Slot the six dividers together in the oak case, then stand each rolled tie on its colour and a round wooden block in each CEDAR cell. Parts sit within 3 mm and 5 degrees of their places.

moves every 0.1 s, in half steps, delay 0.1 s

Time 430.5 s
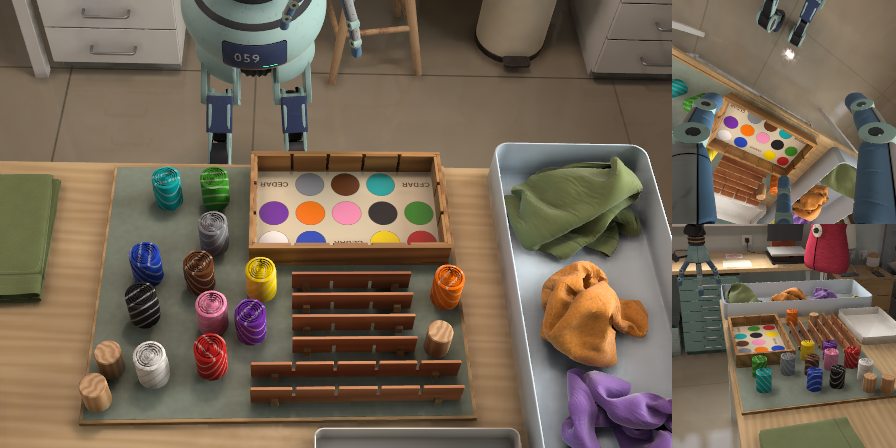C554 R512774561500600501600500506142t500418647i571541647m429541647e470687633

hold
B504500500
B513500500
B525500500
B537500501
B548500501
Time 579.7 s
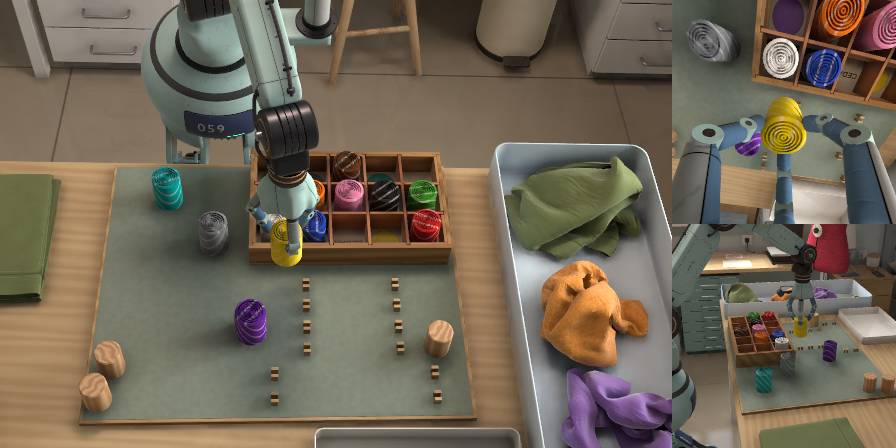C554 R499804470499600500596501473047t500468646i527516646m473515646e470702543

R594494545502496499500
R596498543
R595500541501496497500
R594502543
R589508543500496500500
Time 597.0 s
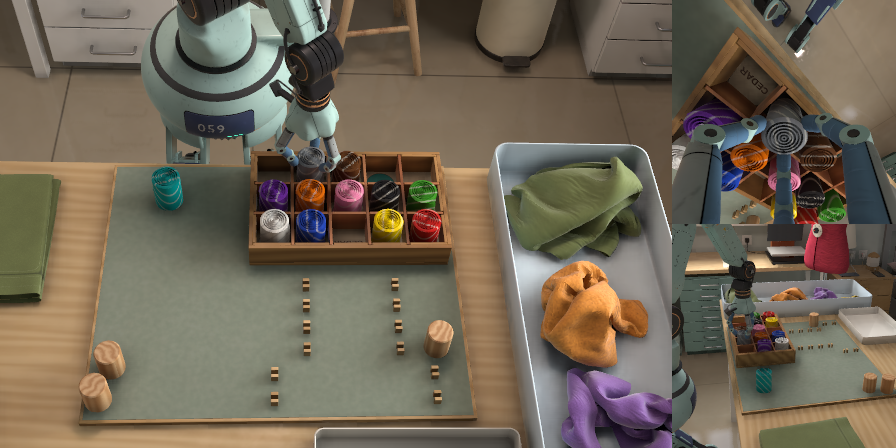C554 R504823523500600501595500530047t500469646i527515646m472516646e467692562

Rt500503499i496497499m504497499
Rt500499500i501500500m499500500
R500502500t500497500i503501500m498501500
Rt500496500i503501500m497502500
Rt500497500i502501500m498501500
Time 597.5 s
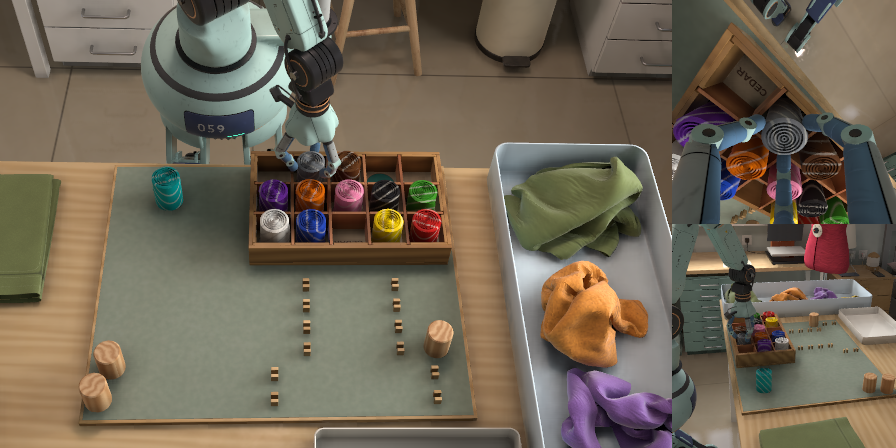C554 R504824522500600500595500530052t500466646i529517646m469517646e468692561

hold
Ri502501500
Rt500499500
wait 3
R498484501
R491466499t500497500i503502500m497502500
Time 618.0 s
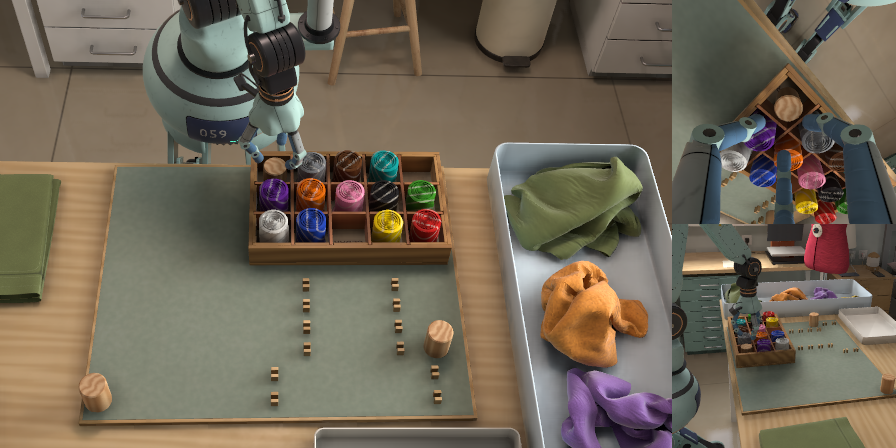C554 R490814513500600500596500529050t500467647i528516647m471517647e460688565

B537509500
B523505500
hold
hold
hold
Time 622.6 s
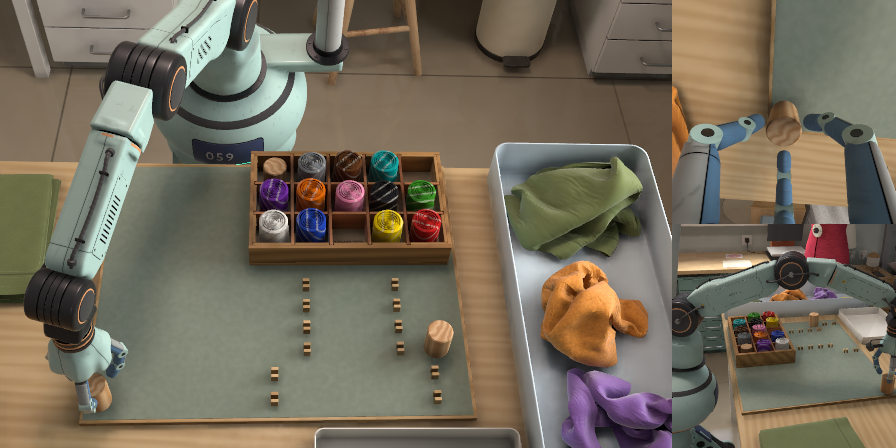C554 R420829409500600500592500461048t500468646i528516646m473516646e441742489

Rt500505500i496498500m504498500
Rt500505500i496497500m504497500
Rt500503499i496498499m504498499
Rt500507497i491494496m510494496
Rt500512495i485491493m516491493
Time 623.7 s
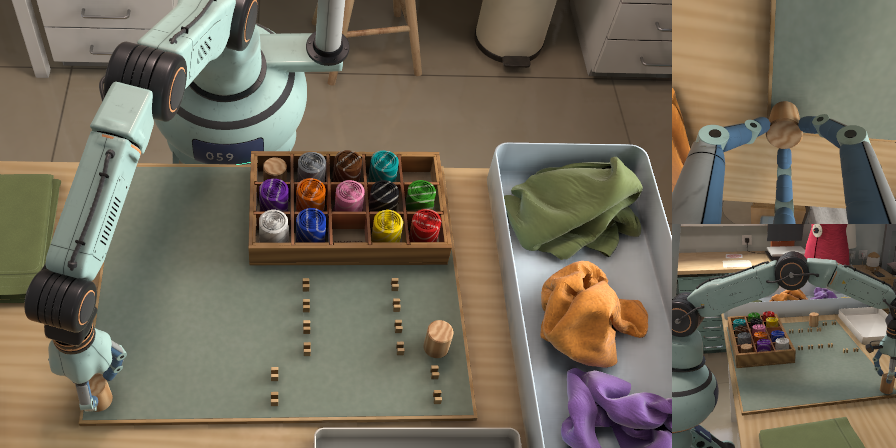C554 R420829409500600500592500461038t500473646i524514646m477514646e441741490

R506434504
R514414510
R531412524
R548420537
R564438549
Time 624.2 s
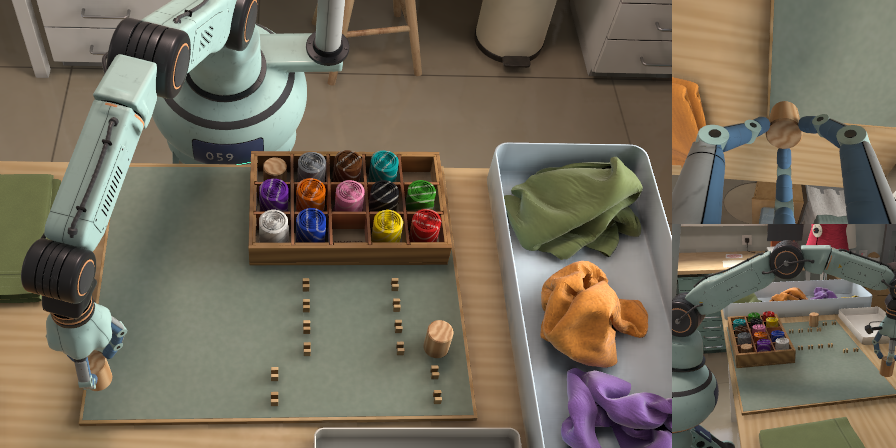C554 R425809412500600500592500461038t500473646i524514646m477514646e446727497

R573460558
R582478564
R584490565
R584496565
R583498563
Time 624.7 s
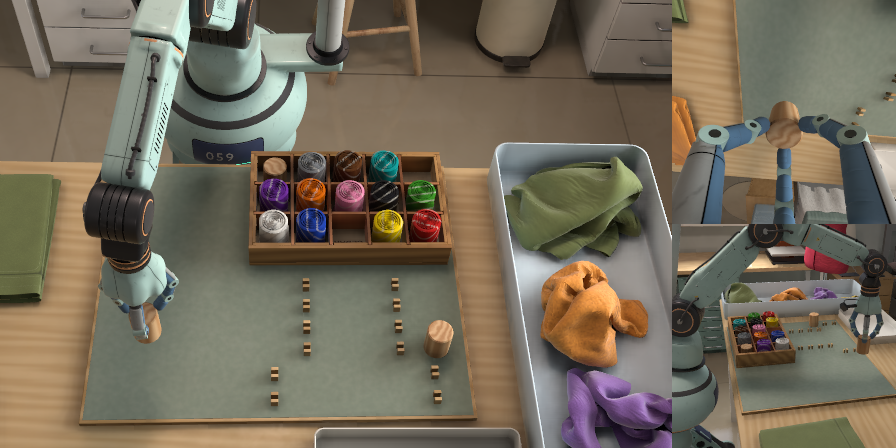C554 R446801429499600500592501461038t500473646i524514646m477514646e457708512

R583500563
R583500563
R583500563i484492494
R584500565
R584500565501500497500
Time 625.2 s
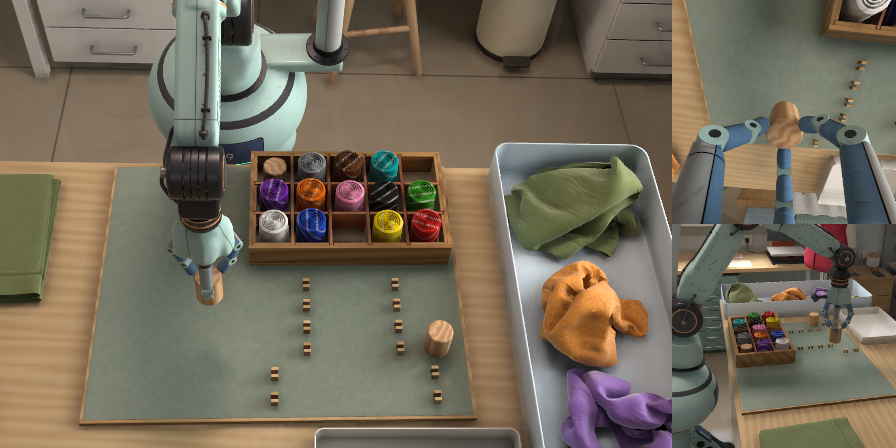C554 R469801446499600500592501461038t500473646i524514646m477513646e464699526

R584498565
R583498563
R584500565
R583500563
R584500565
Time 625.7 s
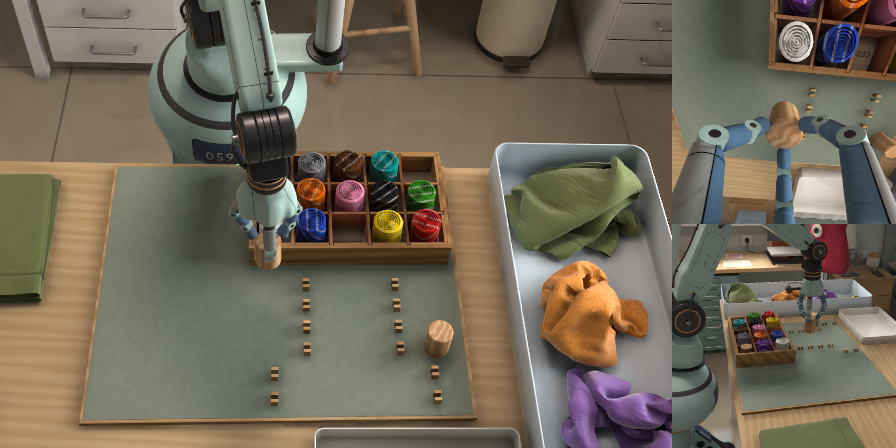C554 R491801464499600500592501461038t500473646i524514646m477513646e469694537

R586500565
R583500563
R583508563
R580520560
R564538549
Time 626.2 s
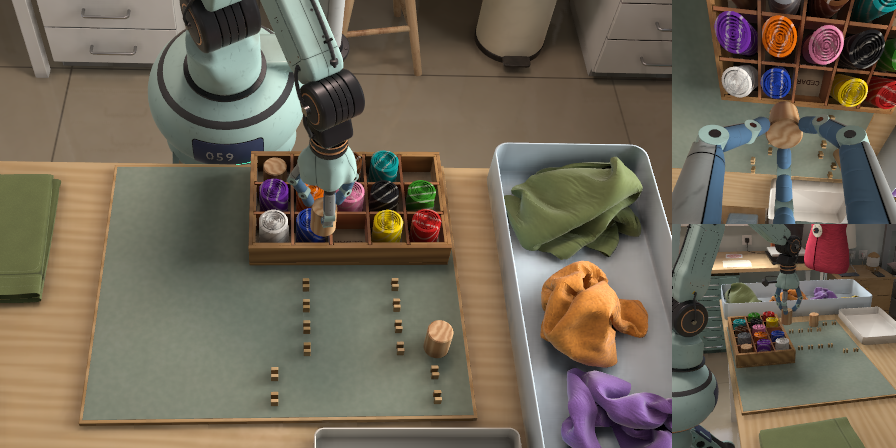C554 R514802482499600500592501461038t500473646i524514646m477513646e473692542

R544550532
R524546517
R508530506
R500514500
hold
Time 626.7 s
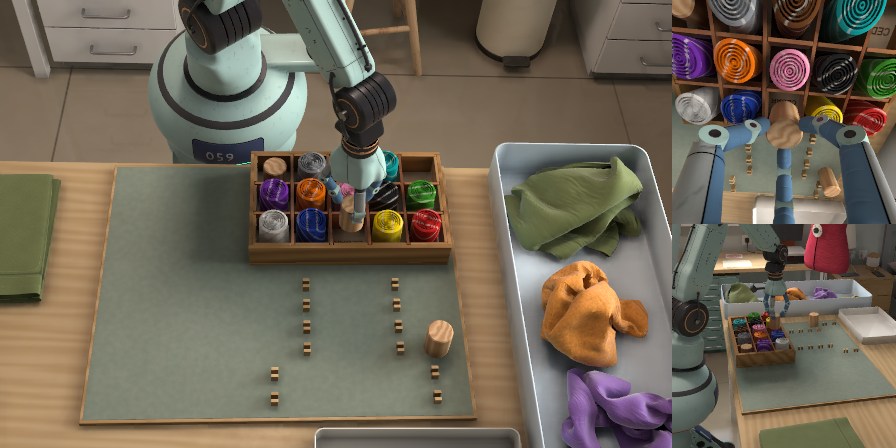C554 R523812489499600500592501461038t500473646i524514646m477513646e477694539

hold
hold
hold
R497522499502500499500
R497544499
R499556498
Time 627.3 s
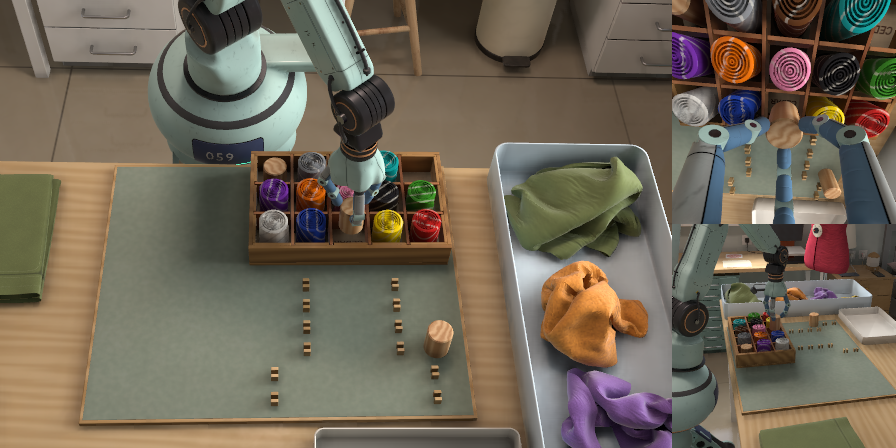C554 R522815488500600501592501461038t500473646i524514646m477513646e479696536

R500556500
R500542500
R500526500t500509497i488493495m512492494
Rt500503499i496498498m504497498
Rt500499500i501501500m499501500
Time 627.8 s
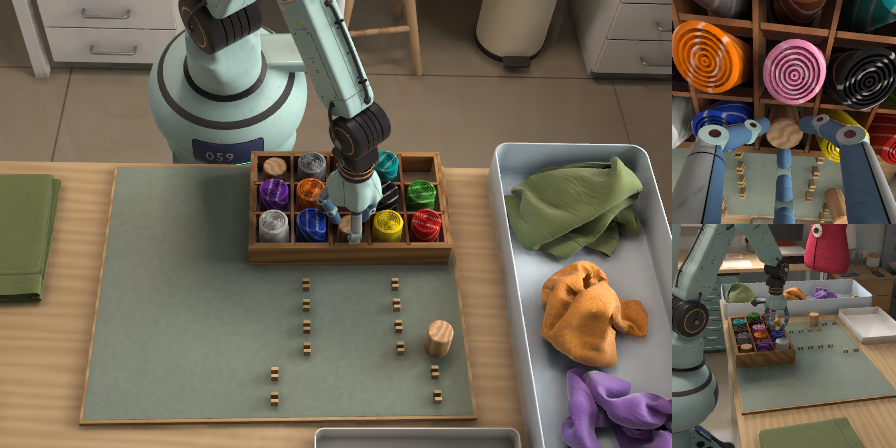C554 R522827488500600501592501461038t500473646i524514646m477513646e483699531

Rt500497500i503502500m497502500
Rt500496500i503502500m497502500
hold
Rm498501500
Ri501501500m498501500
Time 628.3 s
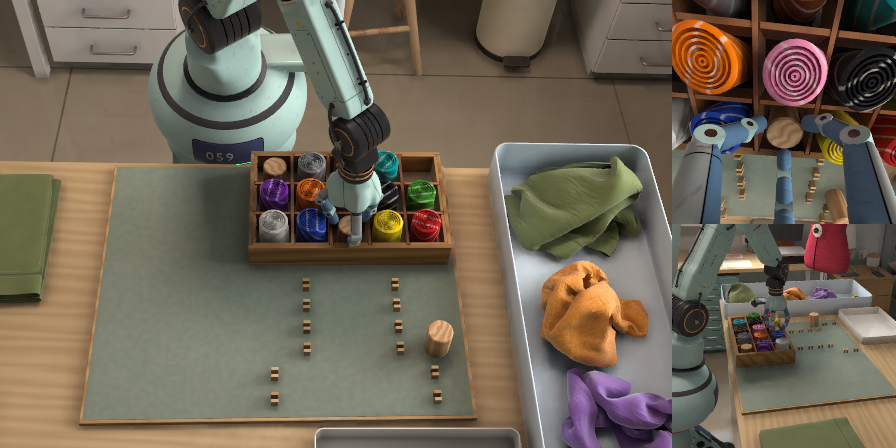C554 R522826488500600501592501461048t500468646i528516646m472516646e483699531

Rt500499500
Ri501500500
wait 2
R500484500
R501464497500502500500
R506440492500506500500
R513426481500512500500t500497500i503502500m497502500
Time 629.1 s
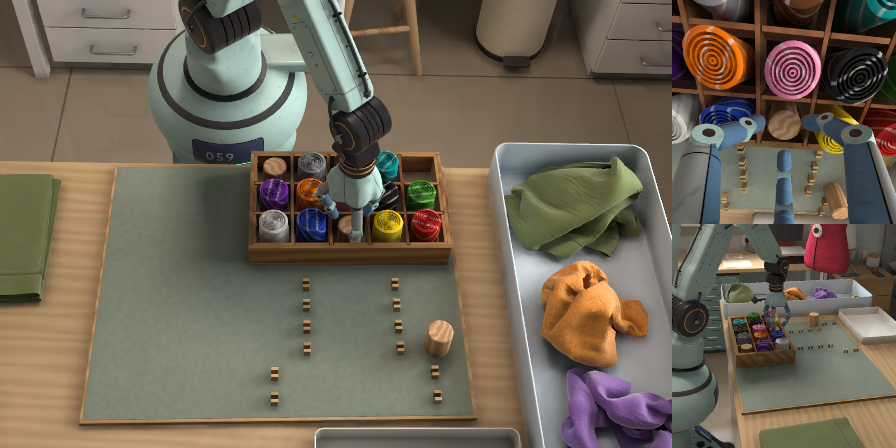C554 R523819487500600501591500459049t500467646i528516646m472516646e480697535

R531428459500516500500
R547440437500520500500
R557460423501522502500
R562478417500522500500
R563492415500522500500
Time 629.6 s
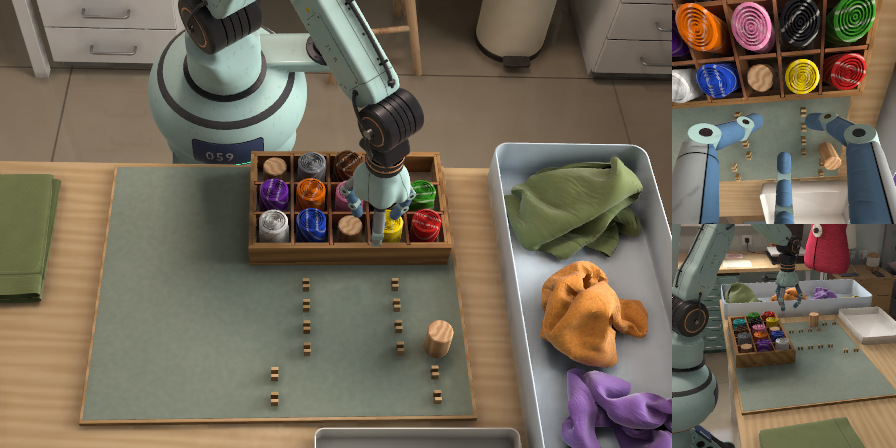C554 R535805471499600501582501443056t500465646i531518646m469518646e485701529

R562498413500522500500
R564502410499522498500
R564506412497522499500
R563516415497522499500
R560526418497520499500
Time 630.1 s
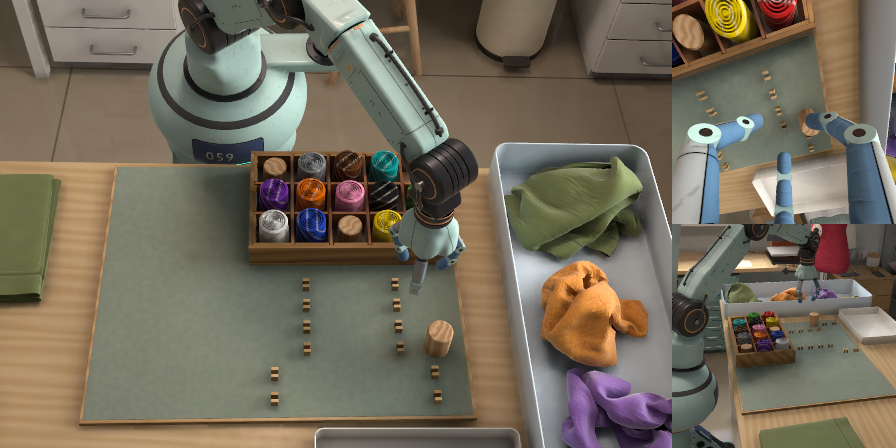C554 R553806447499600502568502427056t500465646i531518646m469518646e500721512

R547544432497518499500
R531556454497514499500
R516548478497508499500
R506530492
R501514497
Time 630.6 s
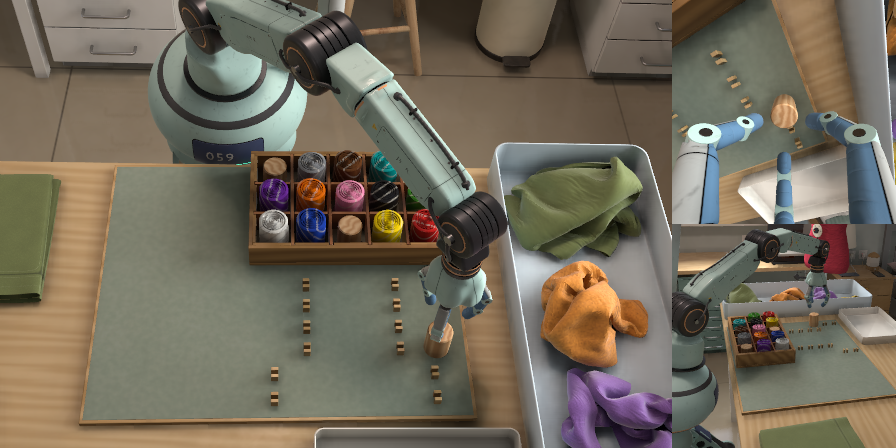C554 R560817436500600501560501420056t500465646i531518646m469518646e508738503

R500506500500500500500
hold
hold
hold
R500514500
R499530503
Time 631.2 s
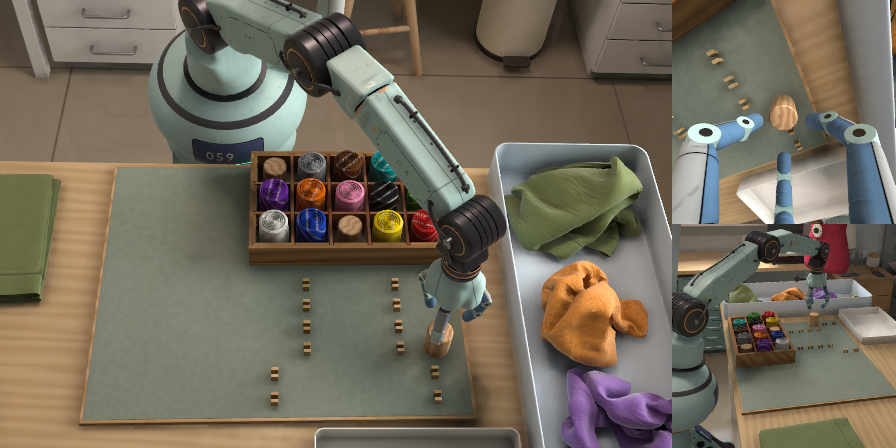C554 R560819436500600501560501420056t500465646i531518646m469518646e508739503

R498538501
R500536500
R500532500t500503499i495497499m505497499
R500524500t500504500i496498500m504498500
R500514500t500502500i499499500m501499500
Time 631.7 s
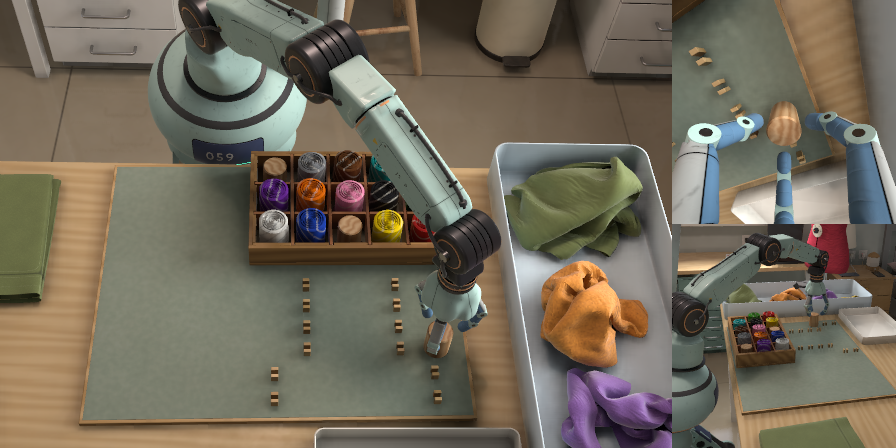C554 R560828436500600501560501420050t500467646i528517646m471517646e509741502

R500506500t500504500i495497499m505497499
Rt500503501i497498501m503498501
Rt500504501
Rt500504501i497498501m503498501
Rt500502499i497498499m503498499
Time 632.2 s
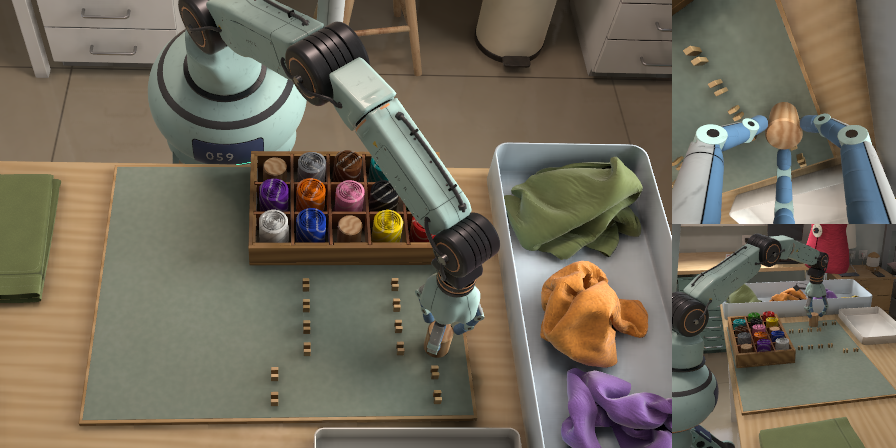C554 R560829436500600501560501420043t500471647i525515647m474515647e509742502

Rt500507497i491495496m509495496
Rt500512495i485491493m515491493
Rt500513495i484491493m516491493
hold
R500496500
R500482500
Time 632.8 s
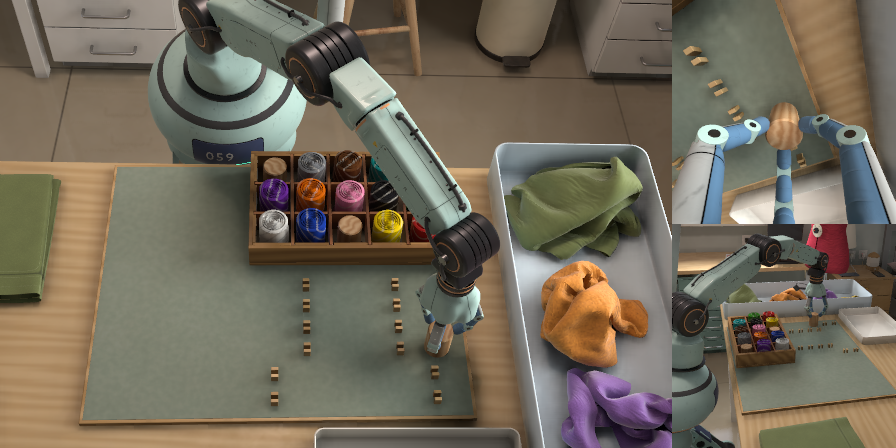C554 R560829436500600501560501420038t500473646i524513646m476513646e509742502

R501462502
R500438513500504500500
R498418528500508500500
R496420552500510500500
R497432577500510500500
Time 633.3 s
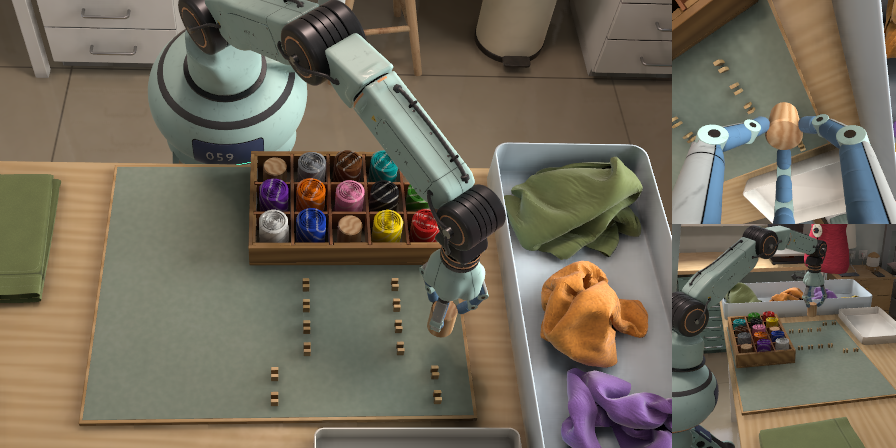C554 R560812442500600500556500417038t500473646i524513646m476513646e506729508

R497454594500512500500
R495472602501512502500
R494486605503512501500
R494496607502512499500
R494500607502510499500
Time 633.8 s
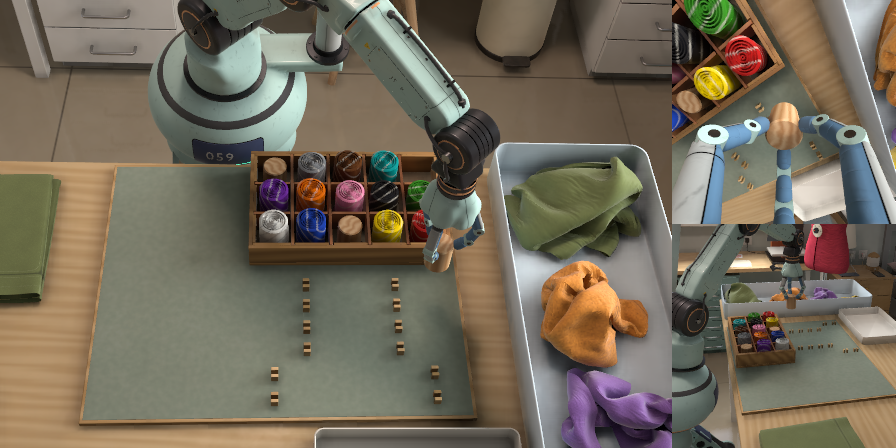C554 R558805470500600500547500412038t500473646i524513646m476513646e498709524

R494500607502510499500
R496500606503512501500
R496498606503512501500
R495498609502512499500
R494500607502512499500
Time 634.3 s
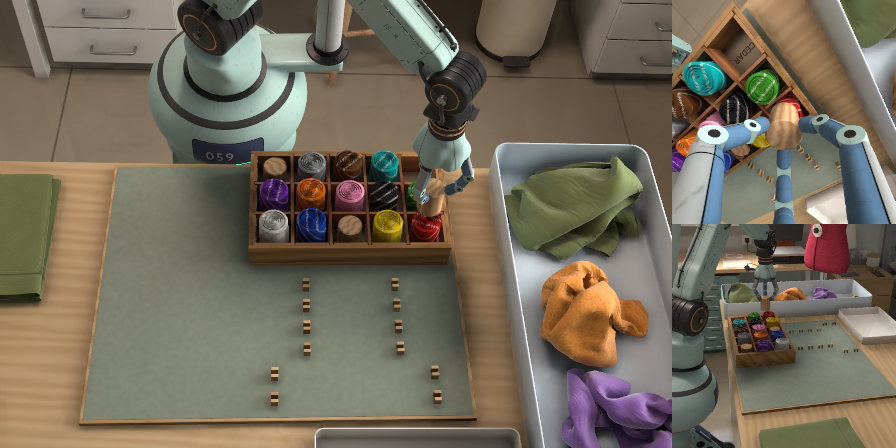C554 R557805500500600500537500407038t500473646i523513646m476513646e492699538

R494500607502512499500
R495504602500510500500
R496520579501506502500
R499536551503504501500
R501536523
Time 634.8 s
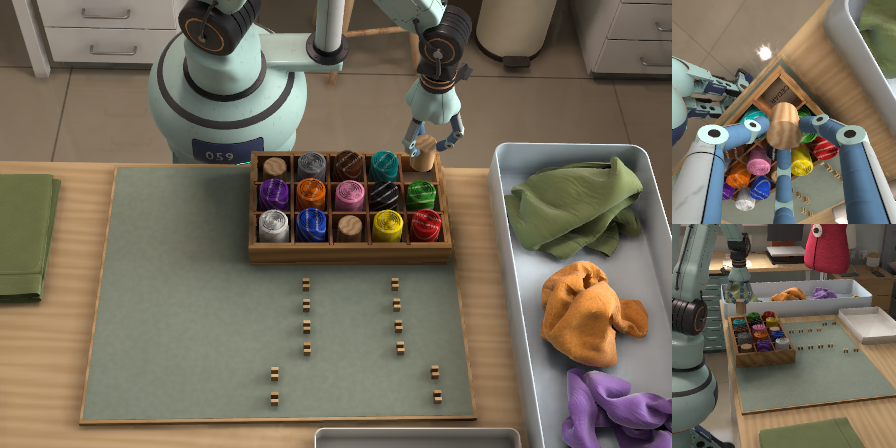C554 R556809523499600500529500404038t500473646i523513646m476513646e489695546

R500524506
R498512501
R500504500
hold
hold
hold
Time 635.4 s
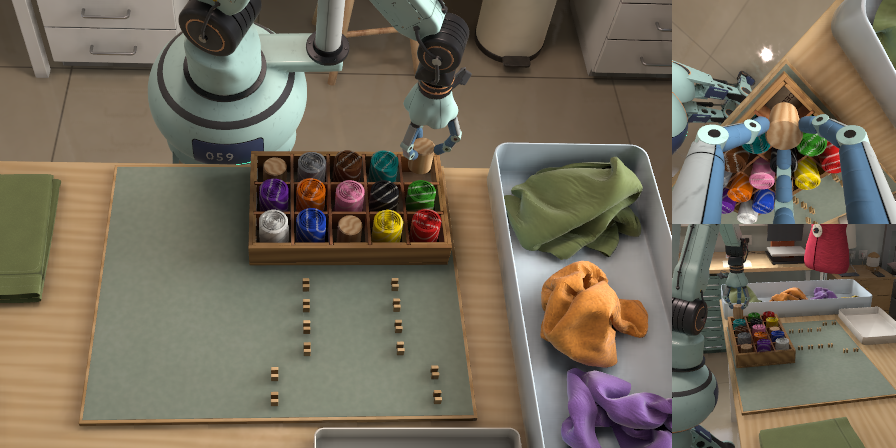C554 R556812524499600500529501404038t500473646i523513646m476513646e491696545

R499522498
R497544499499500498500
R500556500
R500556500
R500544500
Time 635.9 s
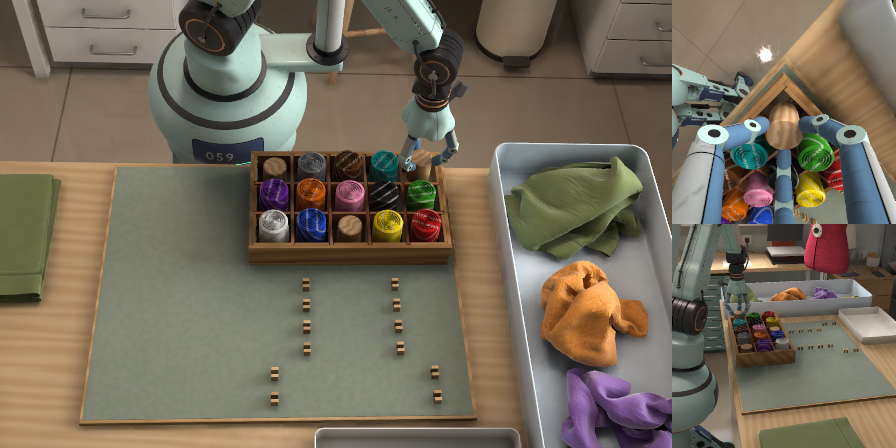C554 R555824524500600500529500404038t500473646i524513646m476513646e497699542

R500526500t500509497i488493495m512493495
R498512501t500503499i496497499m504498499
Rt500499500i501501500m499501500
R500500500t500497500i503502500m497502500
Rt500497500
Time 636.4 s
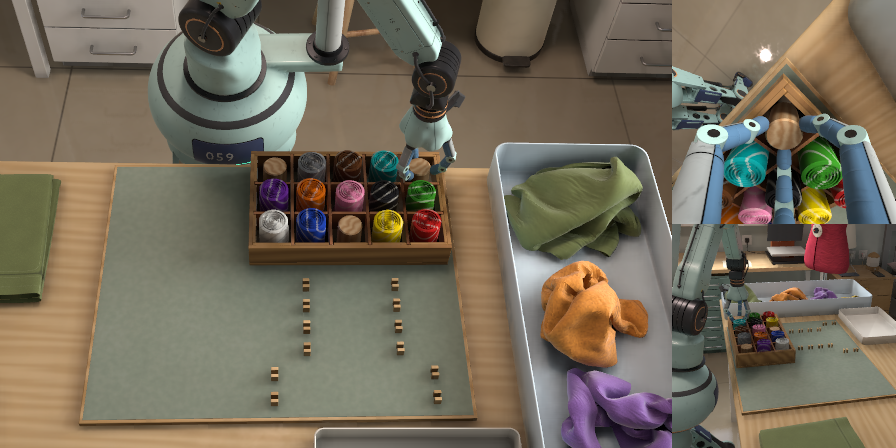C554 R555827524500600500529500404042t500471646i525515646m475515646e498700541

Rm498501500
Rt500498500
hold
Rt500498500
hold
Rt500498500
hold
Rt500497501
R500498500
R500484500
R498466501
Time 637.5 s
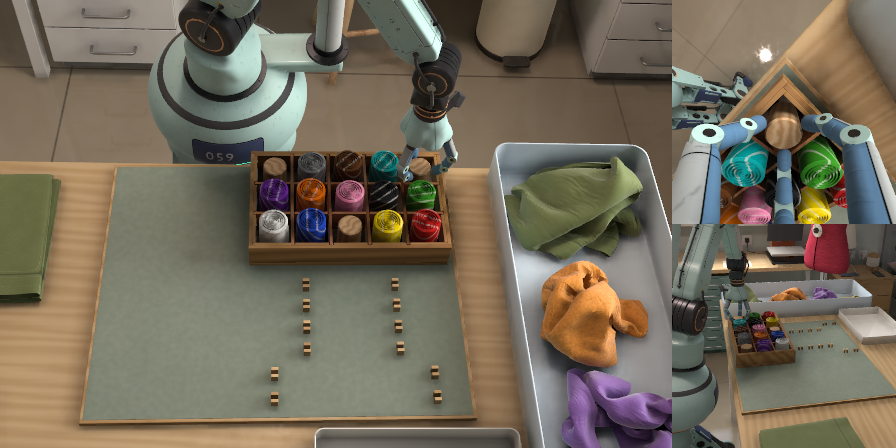C554 R555826524500600500529500404047t500468646i527515646m473516646e498700541

R494440500t500500501i501501500m499500500
R484422497t500495500i507504500m493504500
R456422489t500486500i515508500m485508500
R428436479t500486500
R410454474
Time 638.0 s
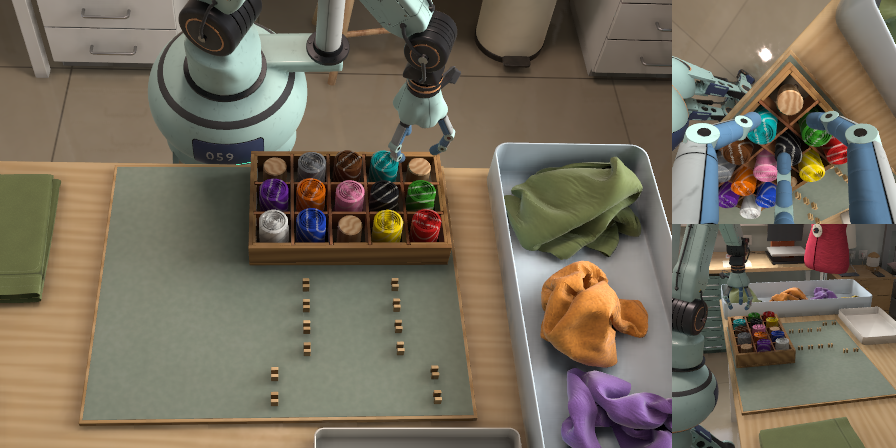C554 R546807521501600500529500404071t500456647i538521646m463521646e481692548

R403474472501498502500i504503500
R398486470
R395494469
R396498470
R394498471
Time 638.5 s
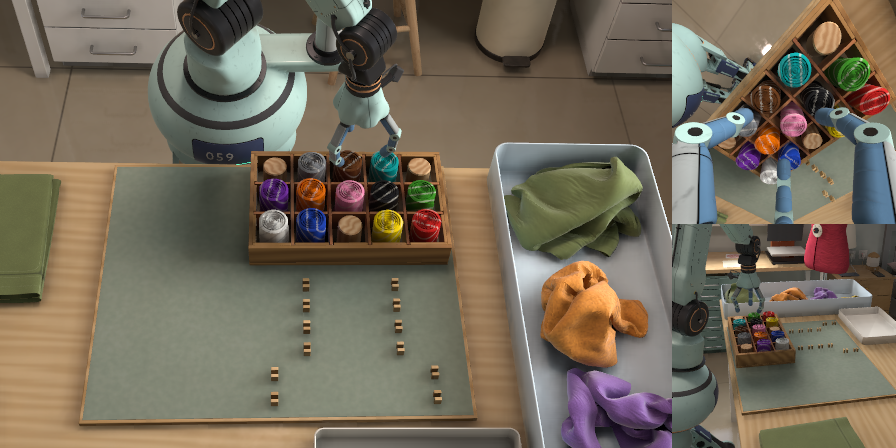C554 R519803513501600501530500405079t500452647i541524646m459523646e463688556

R394498471
R396498470
R393498469
R395498469499498503500
R393500469
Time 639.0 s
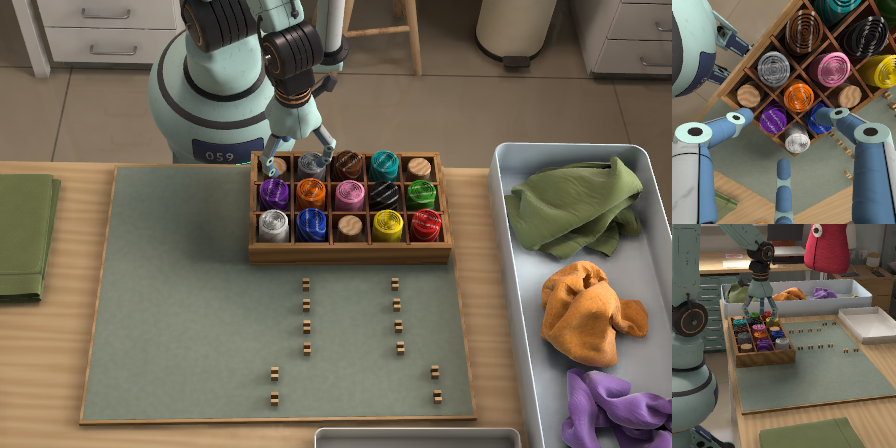C554 R490802505501600501531500405079t500452647i541524646m459524646e458687567

R396500470
R396498470
R393498469
R395498469
R402498471
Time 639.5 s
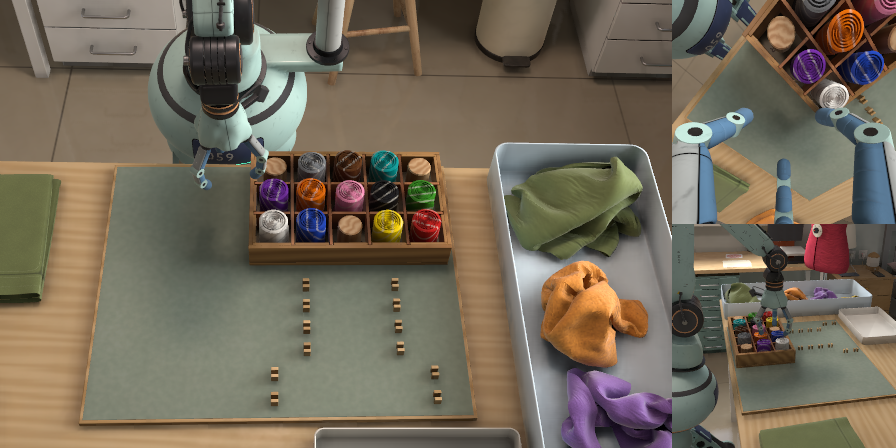C554 R462801497502600501531500405079t500452647i541524646m459524646e462687567

R424500478
R446502484
R472504492
R491502497
hold
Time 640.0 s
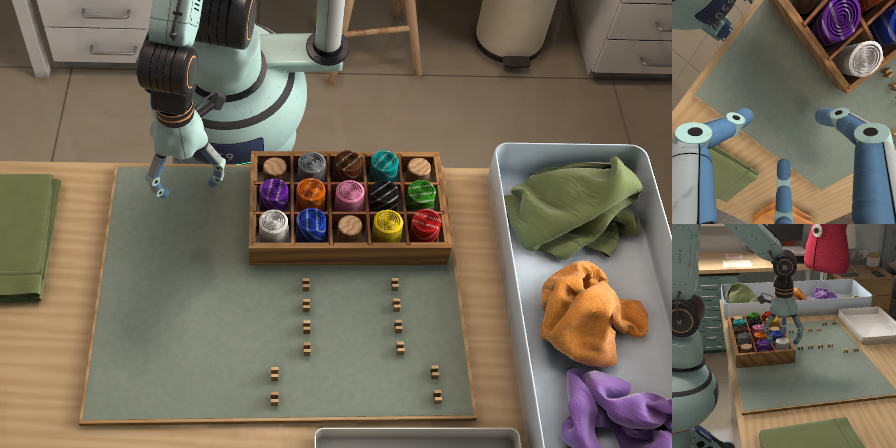C554 R450802494501600501531500405079t500452647i541524646m459524646e463687562

hold
R522502503501496502500t500506500i495497501m505497501
R549502507501490502500t500502499i498499500m502499500
R577506511500480500500t500506499i492495499m508496499
R595510516499472498500t500505500i496497500m504498500
